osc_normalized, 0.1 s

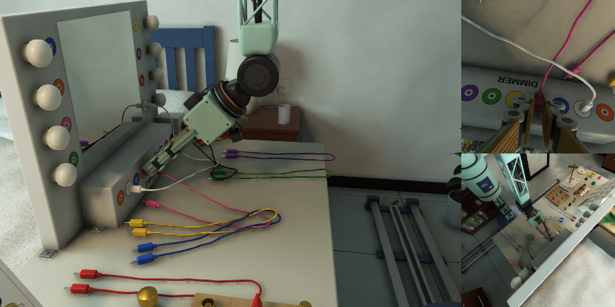R 918 81 83, 74 0 -67, 0 100 0, 12. Camera 585 869 479, 17 -90 -41, -98 -17 -2

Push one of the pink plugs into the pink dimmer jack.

[-0.034, -0.001, -0.002, -0.003, 0.002, 0.000, 1.00]
